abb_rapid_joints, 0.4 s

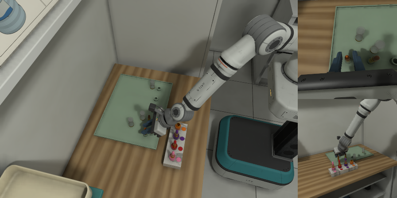R joints -39 60 84 -94 20 -61, 679 407 823, 66 9 -75, 13 -99 0, 26. Torso joints 536. Camera 513 875 1713, 18 -57 -80, -96 -28 -1
MoveAbsJ [-39.3,60.3,84.3,-94.1,20.4,-60.6], vmax, fine, tool0;
g_MoveTo 25.9;
Set_torso [535.6];

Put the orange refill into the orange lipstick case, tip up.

MoveAbsJ [-39.3,61.3,83.8,-95.7,20.4,-59.0], vmax, fine, tool0;
g_MoveTo 0.0;
